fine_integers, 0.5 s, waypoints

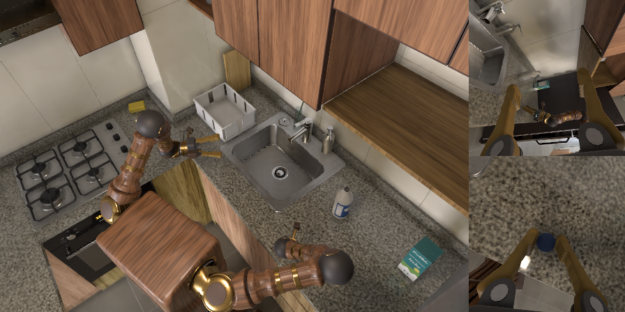R 414 -277 948, 51 -2 -86, -2 -100 0, 31. L 479 164 1220, 66 -75 -5, 2 -5 100, 100. Camera -112 -517 2272, 44 44 -78, 62 -78 -9
41360,-27683,94826,30207,-352,8211,3148,47896,16358,121992,15477,5702,5751,10000

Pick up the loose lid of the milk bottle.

41839,-17043,92511,30734,3010,8392,2378,49132,7915,114773,9013,12151,336,10000
